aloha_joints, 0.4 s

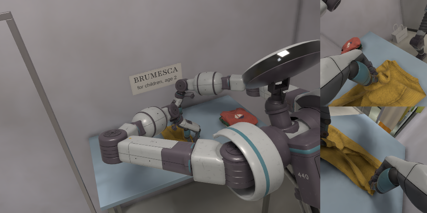R joints 109 15 -91 54 107 -65 -56, 876 32 36, 0 -17 -98, 1 98 -17, 0, tips 20 50 153, 31 59 154, 6 60 154. L joints 113 44 -102 104 112 -54 -56, 631 70 45, 0 5 -100, 25 97 5, 0, tips 23 -50 154, 31 -69 157, 7 -58 154. Torso joints 422. Base. Camera -385 609 1030, 80 -30 -53, -42 -90 -13
[1.979, 0.776, -1.777, 1.813, 1.954, -0.938, -0.982, 0.00, 0.023, -0.050, 0.154, 0.031, -0.069, 0.157, 0.007, -0.058, 0.154, 1.901, 0.256, -1.592, 0.949, 1.865, -1.134, -0.976, 0.00, 0.020, 0.050, 0.153, 0.031, 0.059, 0.154, 0.006, 0.060, 0.154, 0.422, 0.000, 0.000, 0.000]

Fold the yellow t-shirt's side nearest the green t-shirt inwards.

[1.973, 0.814, -1.760, 1.808, 1.969, -0.967, -1.021, 0.00, 0.026, -0.085, 0.138, 0.028, -0.041, 0.144, 0.007, -0.049, 0.149, 1.901, 0.256, -1.592, 0.949, 1.865, -1.134, -0.976, 0.00, 0.025, 0.083, 0.138, 0.028, 0.039, 0.144, 0.007, 0.050, 0.149, 0.422, 0.000, 0.000, 0.000]
